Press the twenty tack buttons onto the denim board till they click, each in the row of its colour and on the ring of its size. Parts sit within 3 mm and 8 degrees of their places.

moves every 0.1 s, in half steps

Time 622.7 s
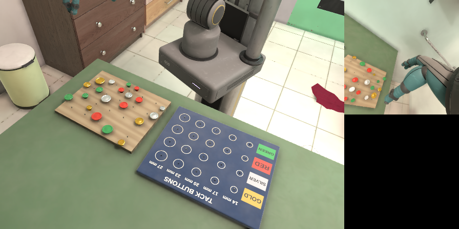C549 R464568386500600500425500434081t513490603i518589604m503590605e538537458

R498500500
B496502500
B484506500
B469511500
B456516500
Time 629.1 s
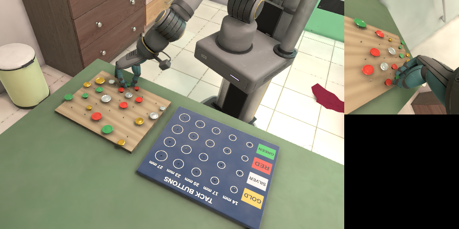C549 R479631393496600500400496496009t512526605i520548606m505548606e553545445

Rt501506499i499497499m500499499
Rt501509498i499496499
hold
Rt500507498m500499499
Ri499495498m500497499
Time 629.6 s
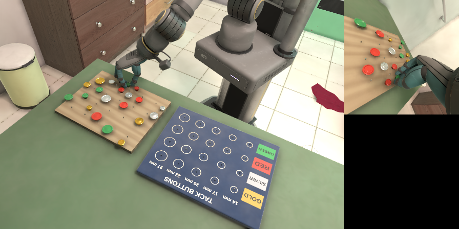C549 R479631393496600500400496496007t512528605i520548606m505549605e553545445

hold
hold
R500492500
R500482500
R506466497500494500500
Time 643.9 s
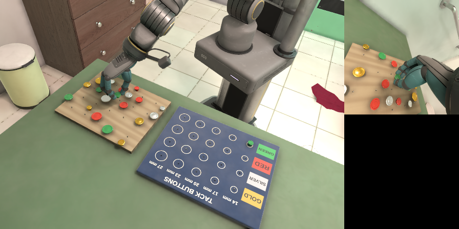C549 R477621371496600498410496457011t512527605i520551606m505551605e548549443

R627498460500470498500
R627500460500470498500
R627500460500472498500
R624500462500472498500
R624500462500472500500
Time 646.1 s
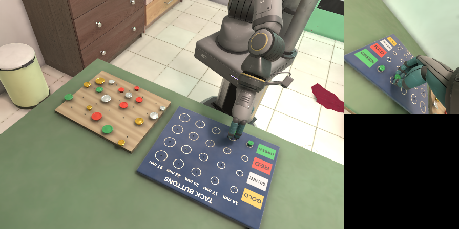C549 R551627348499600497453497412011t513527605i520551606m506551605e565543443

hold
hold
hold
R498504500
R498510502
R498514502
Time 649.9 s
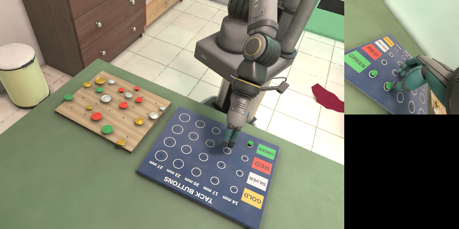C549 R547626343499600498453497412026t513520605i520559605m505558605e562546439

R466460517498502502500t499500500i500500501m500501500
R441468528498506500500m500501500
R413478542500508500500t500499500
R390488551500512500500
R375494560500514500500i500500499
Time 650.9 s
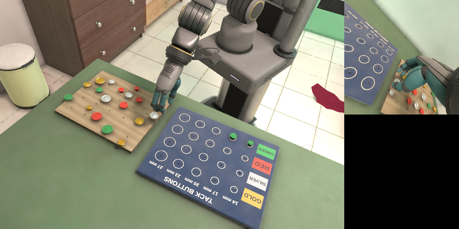C549 R503621364498600497440496420027t513520604i520559605m505559605e553543450

R369500561500516500500
R371502563500514500500
R369500563500514500500
R371500563500514500500
R380502558500514500500e444528516
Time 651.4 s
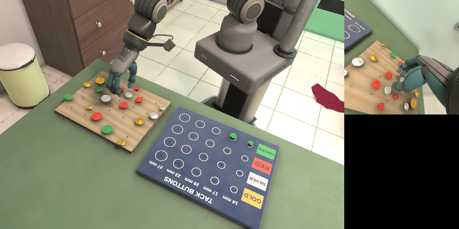C549 R475621377498600497431497427027t513520604i520559605m505559605e543547454

R392506551500514502500e448530513
R409512543500514502500
R428518535500512502500
R454520521500508500500
R475522514500506500500
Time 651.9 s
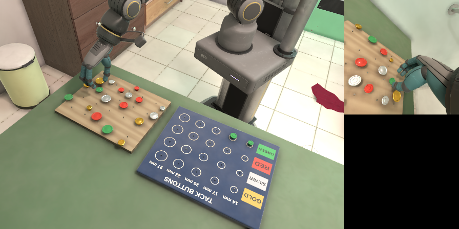C549 R459624385498600498426497433027t513520604i520559605m505559605e533553455

hold
hold
hold
R500500500
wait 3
R500500500
R502500500
hold
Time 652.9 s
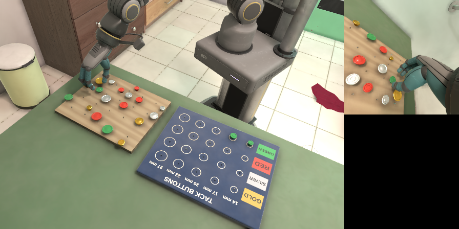C549 R459626386498600498425497434027t513520604i520559605m505559605e533553455

R500500500
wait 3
R500508500
R500518500
R500526502
R500526502
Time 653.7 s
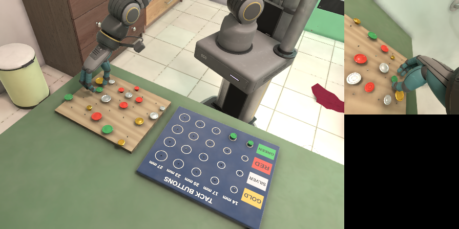C549 R459628385498600498425497434027t513520604i520559605m505559605e532554455

R500520502
R500514500
hold
hold
hold
Rt500503500i500498500m500497500
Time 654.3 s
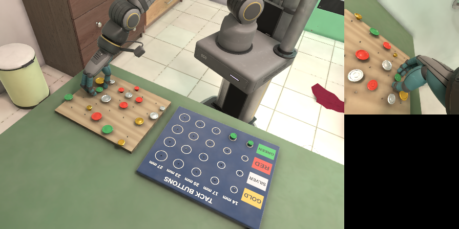C549 R459631386498600498425497434027t513520604i520559605m505559605e532555454

Rt500505500i500496500m500495500
Rt500505500m500495500
Rt500504500i500496500m500495500
Rt500504500i500496500m500495500
Rt500504500i500496500m500495500
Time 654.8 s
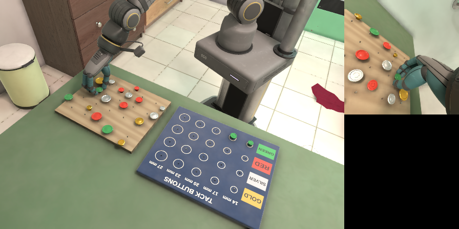C549 R459631386498600498425497434016t513525605i520554605m505553606e532555454

Rt500499500i500496500m500500499
Rt500504499i500499500m500498499
Rt500506499
Rt500507498m500497499
Ri500499499
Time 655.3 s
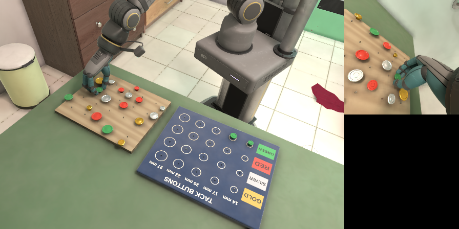C549 R459631386498600498425497434014t513526605i520554606m505552606e532555454

Ri499498499
Rt500504499
hold
R500498500
R500492500
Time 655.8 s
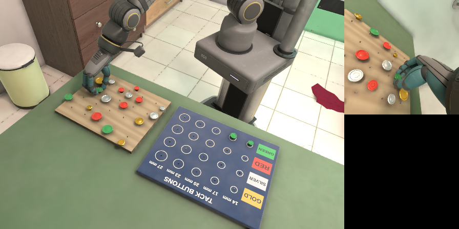C549 R459631386498600498425497434014t513526604i520554605m505552605e532555454

R502482500
R508464497500496500500
R521452492500490500500
R548450481500482500500
R577460470500474500500
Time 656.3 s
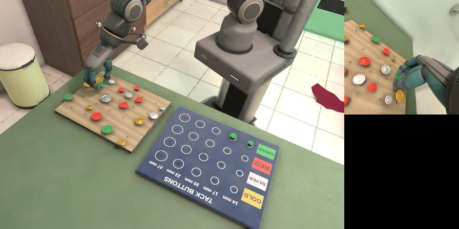C549 R462624384497600497428496431014t513526604i520554605m505552605e534552456

R605474458500470500500
R619488452500468500500
R628496449500468500500
R632500449500468498500
R632500449500468498500
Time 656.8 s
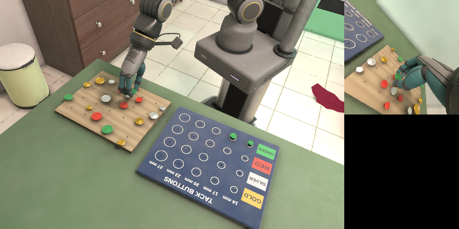C549 R487621374497600497446496416014t513526604i520554605m505552605e543546457

R630500449500468498500
R630500449500468500500
R630500449500470500500
R630500449500470498500
R628500449500468498500
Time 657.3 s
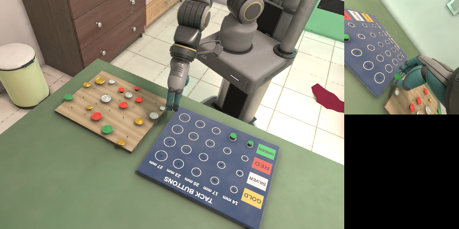C549 R515621363498600497467496406014t513526604i520554605m505552605e550543456

R619502452500468498500
R609508457500468500500
R588518465500472500500
R567526473500476500500
R540528484500482498500
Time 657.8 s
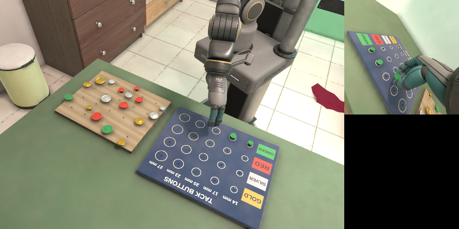C549 R537624354499600497488497401014t513526604i520554605m505552605e552544451

R521524492
R506516499498494498500
hold
hold
R498498500500500500500
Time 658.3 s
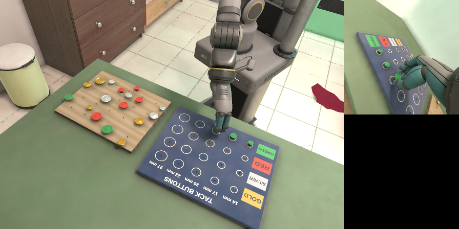C549 R540627353500600496493496400014t513526604i520554605m505552605e549545450

R498498500
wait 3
R498498502
R496498502
hold
hold
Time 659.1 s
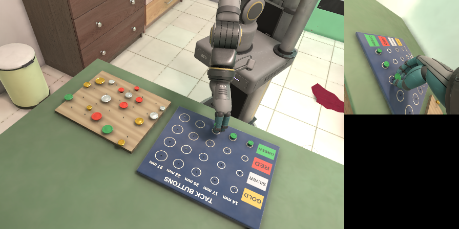C549 R540627353500600497493497400014t513526604i520554605m505552605e549545450

hold
R500506500
R500512502
R500516502
R500516502
R500512500
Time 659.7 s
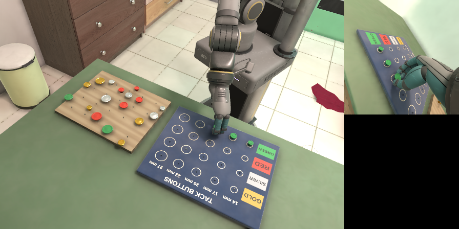C549 R540630353500600496493496400014t513526604i520554605m505552605e549545449

R500508500
hold
hold
hold
Rt501504500m500498500
Rt500501500i500499500m500499500
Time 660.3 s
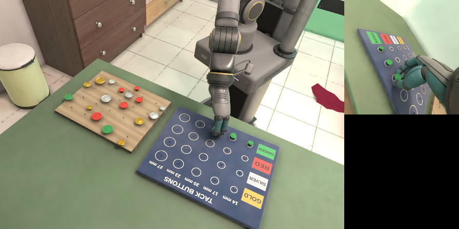C549 R540630353500600497493497400015t513525605i520554605m505552606e549546449

R498494500t500499500i500501500m500501500
R498488500i500502500
R498482500t500498500i500503500m500502500
R498478496t500498500i500503500m500503500
R497480486t500495500i500505500m500507500
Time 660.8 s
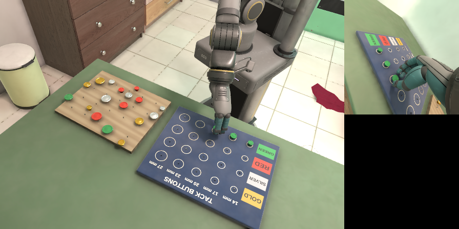C549 R540628353500600496493496400020t513523605i520557605m505555606e549545449

R494486475i500503500
R495498471e486512480
R495504473
R496512483
R497516494
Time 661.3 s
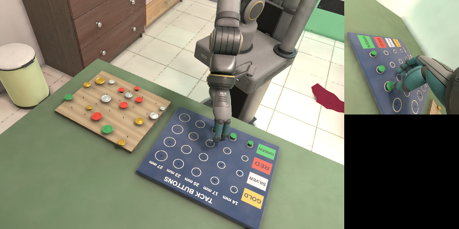C549 R539628348500600497493497400028t512519605i520559605m505560606e547547446

R498520500
R500522502
R500528502
R498532502
R498532502t501500500
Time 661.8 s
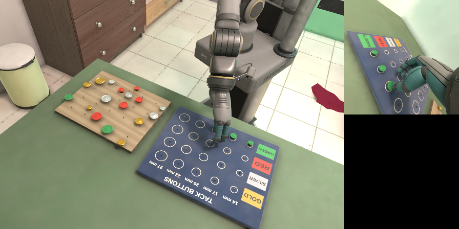C549 R539628348500600497493497400028t512519604i520559605m505560606e547548445

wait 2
R498530500
hold
R498526500t501499502
R498508500
R498488500t502498502i500501500m500501500
